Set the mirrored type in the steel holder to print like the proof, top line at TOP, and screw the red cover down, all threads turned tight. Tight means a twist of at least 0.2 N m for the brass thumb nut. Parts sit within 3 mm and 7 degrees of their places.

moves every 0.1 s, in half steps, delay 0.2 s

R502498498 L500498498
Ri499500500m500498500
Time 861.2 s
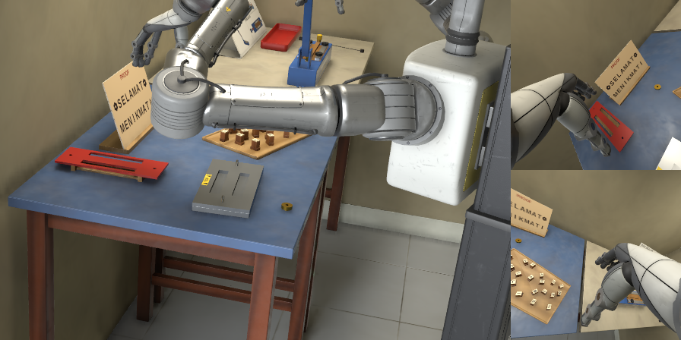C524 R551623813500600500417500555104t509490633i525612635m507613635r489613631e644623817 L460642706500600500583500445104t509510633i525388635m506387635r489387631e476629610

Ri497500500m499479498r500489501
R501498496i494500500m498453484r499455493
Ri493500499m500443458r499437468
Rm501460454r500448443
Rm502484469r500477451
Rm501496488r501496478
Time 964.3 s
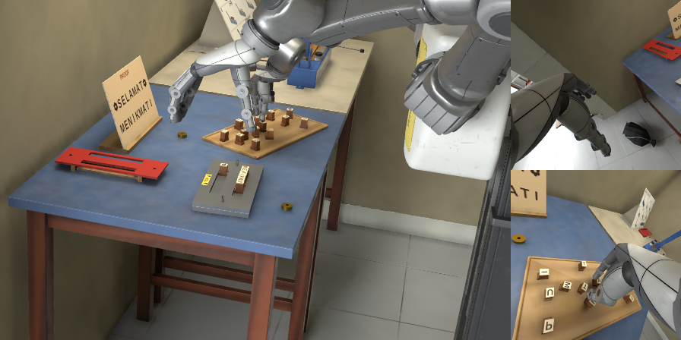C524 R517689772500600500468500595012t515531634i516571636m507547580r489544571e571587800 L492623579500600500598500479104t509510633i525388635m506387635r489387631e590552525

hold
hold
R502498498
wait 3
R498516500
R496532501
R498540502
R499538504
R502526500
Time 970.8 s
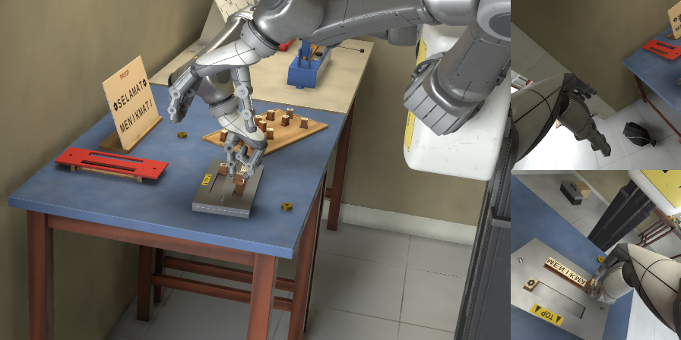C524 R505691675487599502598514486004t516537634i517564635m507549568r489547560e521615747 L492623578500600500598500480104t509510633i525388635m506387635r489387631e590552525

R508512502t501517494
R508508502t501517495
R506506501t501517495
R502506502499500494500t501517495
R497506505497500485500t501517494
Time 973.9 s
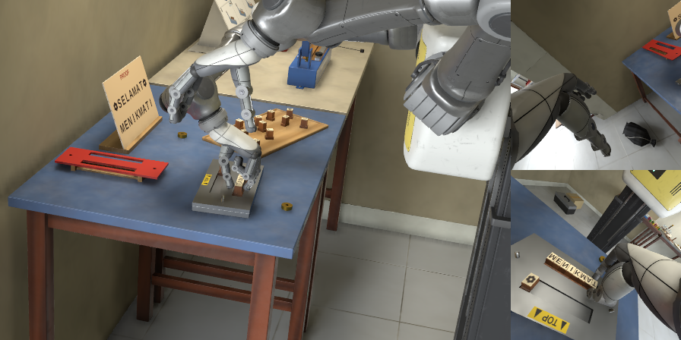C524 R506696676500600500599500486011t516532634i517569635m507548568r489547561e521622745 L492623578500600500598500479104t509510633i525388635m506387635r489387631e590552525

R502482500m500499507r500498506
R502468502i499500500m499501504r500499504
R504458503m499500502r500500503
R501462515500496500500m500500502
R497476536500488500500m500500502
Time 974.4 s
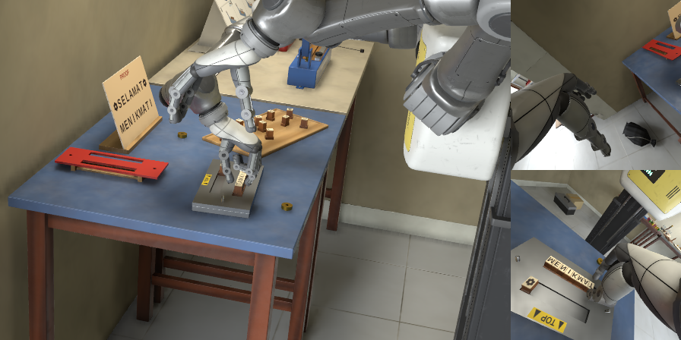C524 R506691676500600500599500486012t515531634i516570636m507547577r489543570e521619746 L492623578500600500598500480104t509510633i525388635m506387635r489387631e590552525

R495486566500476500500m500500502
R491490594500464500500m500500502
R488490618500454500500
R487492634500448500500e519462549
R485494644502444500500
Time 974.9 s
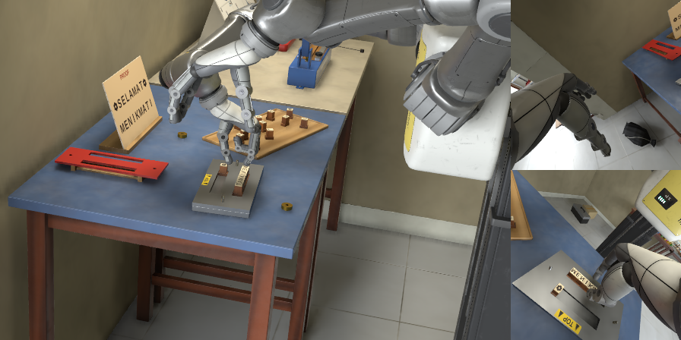C524 R503687695500600499599500511011t515531634i516570636m507547580r489544571e524613755 L492623578500600500598500479104t509510633i525388635m506387635r489387631e590552525

R485496648502444500500
R485500648502444500500e529450547
R485502648502444500500e534444546
R486504642504446501500
R488508632504448501500
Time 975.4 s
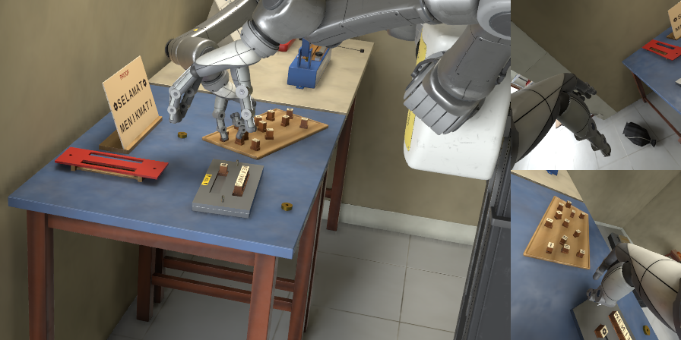C524 R499686733500600498582501558011t515531634i516570636m507547580r489544571e532600769 L492623578500600500598500480104t509510633i525388635m506387635r489387631e590552525

R490508610502456500500
R493506584502468500500
R495504554502480500500
R498502528502488502500
R500502512502494502500
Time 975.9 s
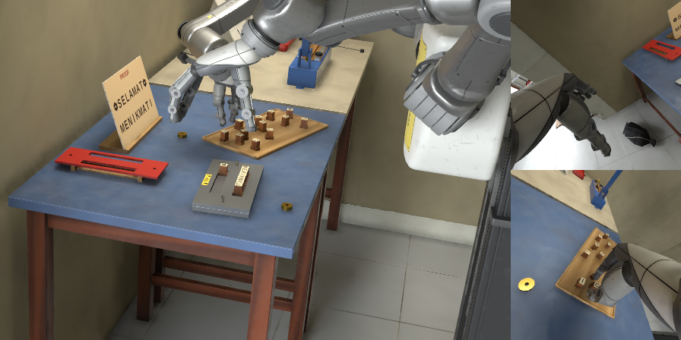C524 R496688758501600499558500582011t515531634i516570636m507547580r489544571e541596779 L492623579500600500598500480104t509510633i525388635m506387635r489387631e590552525

R501500504
hold
hold
R501516504
R501532506500498500500
R501540506
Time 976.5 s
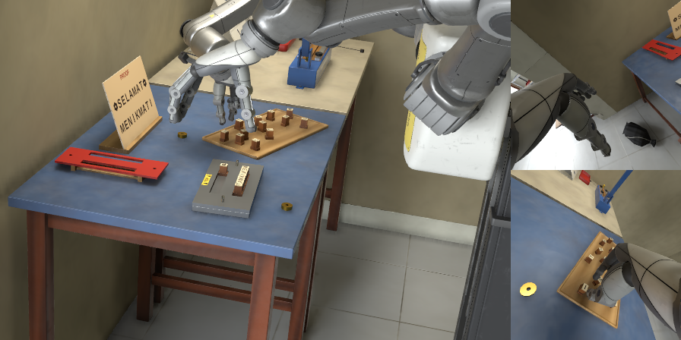C524 R496689760500600500555500583011t515531634i516570636m507547580r489544571e541597780 L492623579500600500598500479104t509510633i525388635m506387635r489387631e590552525

R501538504
R502526502
R502512500
hold
R502500500
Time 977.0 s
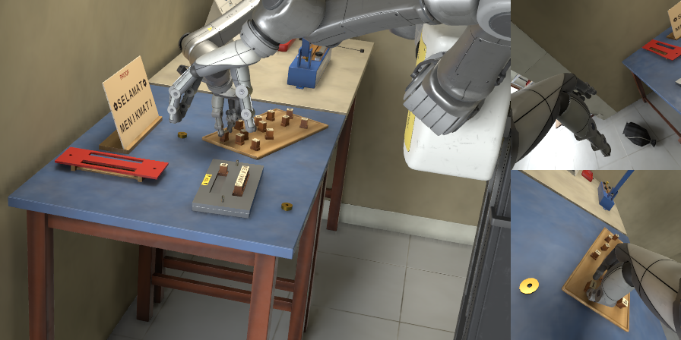C524 R495698761500600500555500584011t515531634i516570636m507547580r489544571e540602779 L492623579500600500598500480104t509510633i525388635m506387635r489387631e590552525

hold
hold
Rt500502501i500496500
Rt501504501i501494500
Ri501494500
Rt501506500i501496500
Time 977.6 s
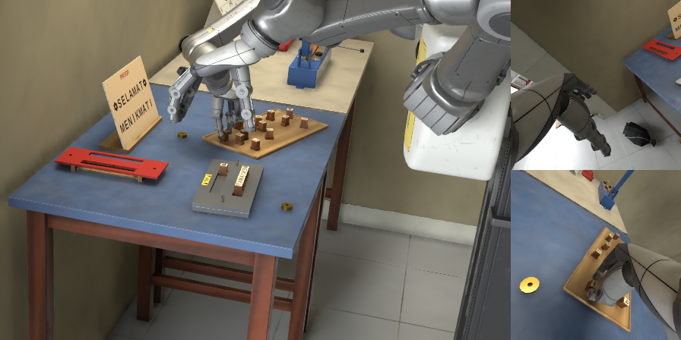C524 R495698761500600500555500584008t516533635i516567636m507547580r489544571e540602779 L492623579500600500598500480104t509510633i525388635m506387635r489387631e590552525

Rt501506498i501494498
Rt501512496i502488496m500500497r500500497
R502490500t501514495i502485494
R502476500t501515495m500500496r500500497
R502462500t501516495i502484494m500500497r500500497
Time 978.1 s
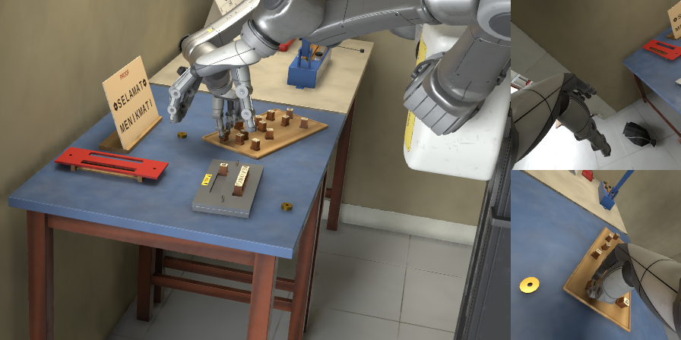C524 R495698761500600500555500584004t516536634i517564635m507547578r489544569e540602779 L492623579500600500598500480104t509510633i525388635m506387635r489387631e590552525

R504452499t502518494i503483494m500500497r500500497
R504456489500504500500t502518494m500500497r500500497
R506472469500512500500t502518494m500500497r500501497
R508486442500522502500t502518494m500500497r500501497
R511488416501530504500t502517494m500500497r500501497
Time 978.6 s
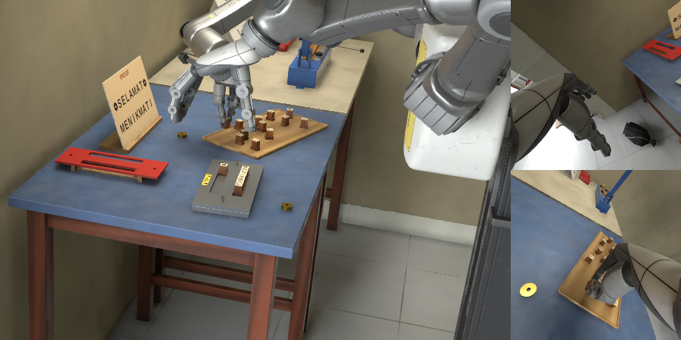C524 R496688758500600500558500582003t516536634i517564635m507547573r489544564e541596780 L492623579500600500598500480104t509510633i525388635m506387635r489387631e590552525

R513488395501538504500t502517494m500500497r500501498e462510456
R516488381499544506500t501517495m500500497r500501498e459510449
R515490373497546505500t501517495m500501498r500501499e461518449
R518492371497546505500t501517495m500501498r500501499
R517496373497548505500t501517494i502484494
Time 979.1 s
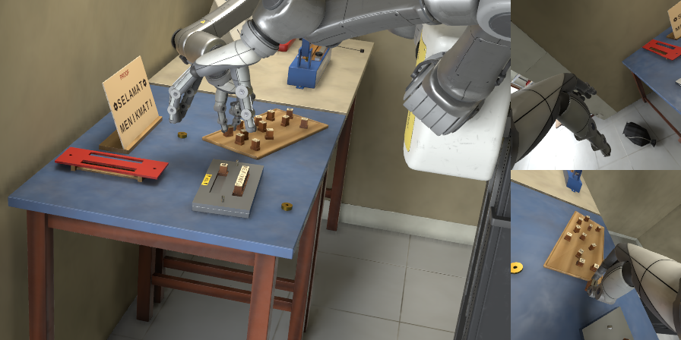C524 R499685730495600501582504557004t516536634i517564635m507548569r489546560e532599769 L492623578500600500598500480104t509510633i525388635m506387635r489387631e590552525

R517500373495548505500t501516495
R515502373494548507500t501515495i502485495
R518504371494548507500t501514495
R517508375493546507500t501514495i502486495
R515510385493542507500t501514496
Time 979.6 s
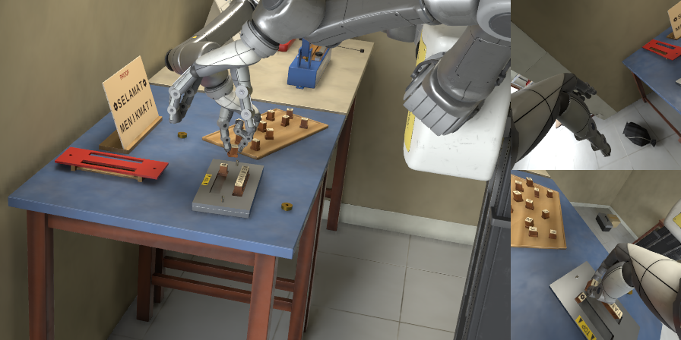C524 R503685697490599503598510517004t516536634i517564635m507548567r489547560e523606754 L492623578500600500598500480104t509510633i525388635m506387635r489387631e590552525

R513510405493536505500t501514496
R510508429493526505500t501516495i503485494
R507504455495516503500t501516495
R505502476498510502500t501516495
R504502491t501517494i502484494
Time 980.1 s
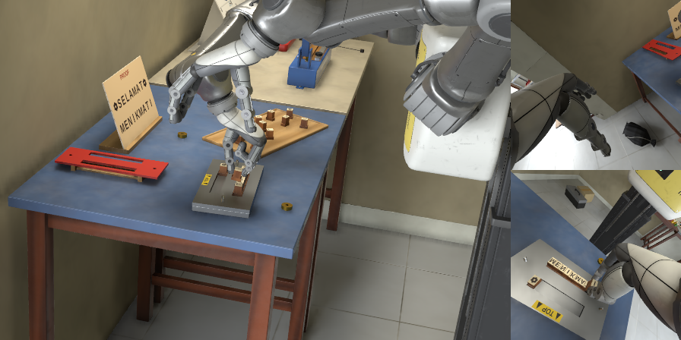C524 R505687674487599503599513489004t516536634i518563635m507548567r489547560e520611744 L492623578500600500598500479104t509510633i525388635m506387635r489387631e590552525

Rt501518494
R502500500498500502500t501518494i502483494
Rt501518494
R502498502t501518494
R502504500t501518494
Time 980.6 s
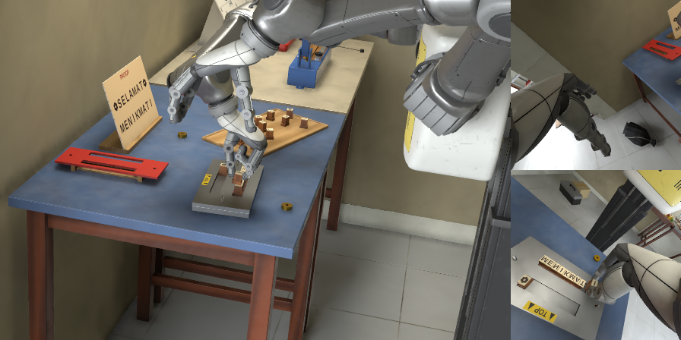C524 R505688672486599502598514487004t516536634i517563635m507548567r489547560e520611744 L492623578500600500598500479104t509510633i525388635m506387635r489387631e590552525

R502514500500504500500t501517494
R504522501t501517495i503484494
R503522505t501516495
R505518507t501516495
R505512505t501516495
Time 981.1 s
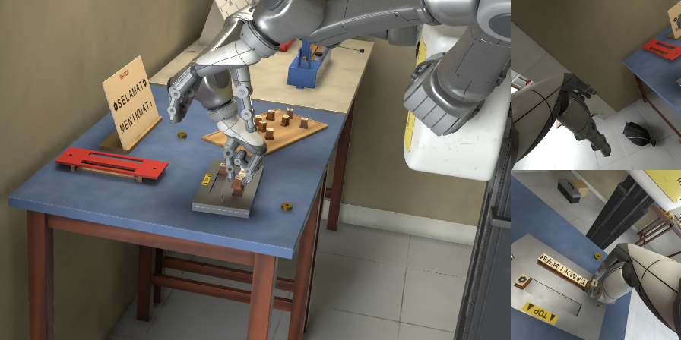C524 R505692672486599502598514485004t516536634i517564635m507548567r489547560e520614744 L492623578500600500598500480104t509510633i525388635m506387635r489387631e590552525

R508510502t501516495i502485494
R508508500t501516495
R504506501499502496500t501516495
R498506502498502489500t501517494i503484494
R495506503497500483500t501518494i503483494
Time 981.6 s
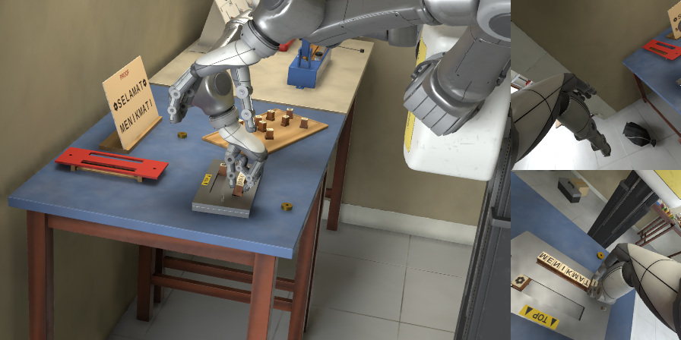C524 R506695673488599502598513485004t516536634i517563635m507548567r489547560e520616744 L492623578500600500598500480104t509510633i525388635m506387635r489387631e590552525

R495506503498500481500t501518494
R498504502497500485500t501518494
Rt501517494
R502498502t501517494
Rt501517495
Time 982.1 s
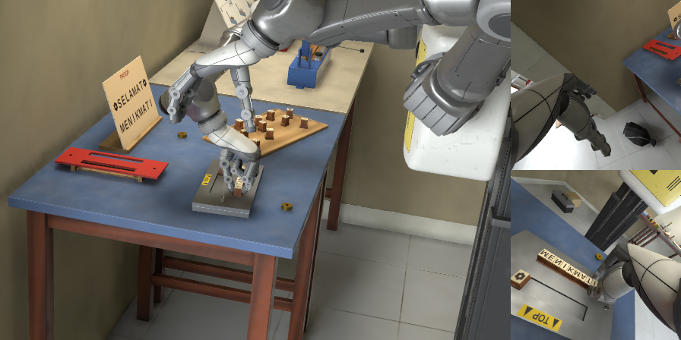C524 R505697673501600500599499484004t516536634i517564635m507548567r489547560e520621742 L492623578500600500598500480104t509510633i525388635m506387635r489387631e590552525

Rt501516495i502484494
Rt501516495
Rt501509497i502492497
Rt500501500i501500500
Rt500499500i500501500
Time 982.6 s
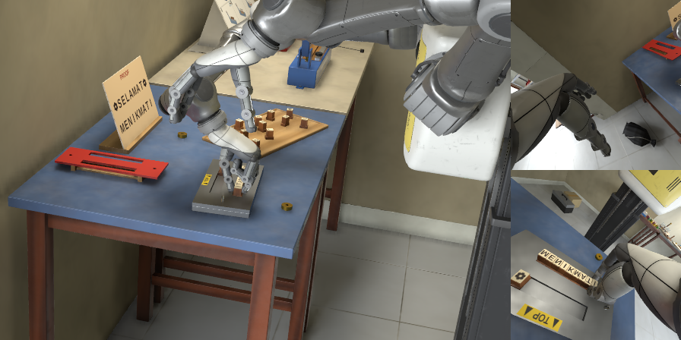C524 R505696673500600500599500484004t516536634i517564635m507548567r489547560e520621742 L492623578500600500598500479104t509510633i525388635m506387635r489387631e590552525

hold
Rt500499500i499500500
Ri500501500
Rt500496500i500504500
hold
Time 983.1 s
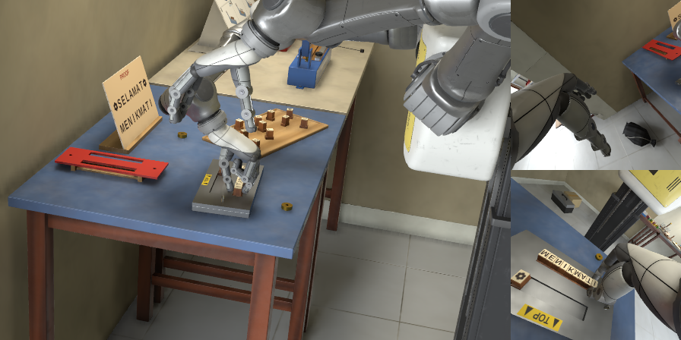C524 R505696673500600500599500484008t516534634i517566636m507548567r489547560e520621742 L492623578500600500598500479104t509510633i525388635m506387635r489387631e590552525

Rt500498500m500500502r500499503
Rm500499507r500498506
R502492500i499501500m500499505r500497507
R502480500m499499508r500498507
R502468502r500499505e498476502
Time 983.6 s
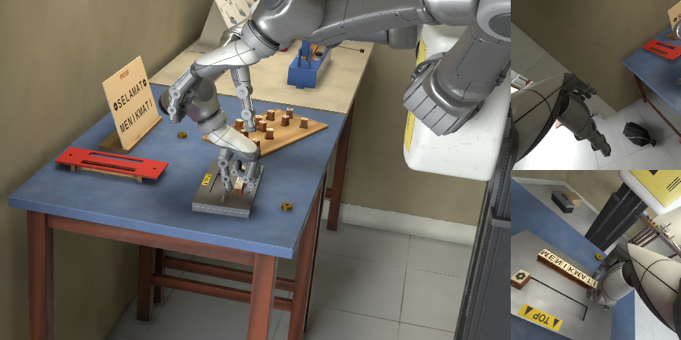C524 R505696673500600500599500484012t515531634i517570636m507547573r489544566e520621742 L492623578500600500598500479104t509510633i525388635m506387635r489387631e590552525

R504460503m500500505
R507462514r500500502
R514476531m500500502
R523490560
R532494586
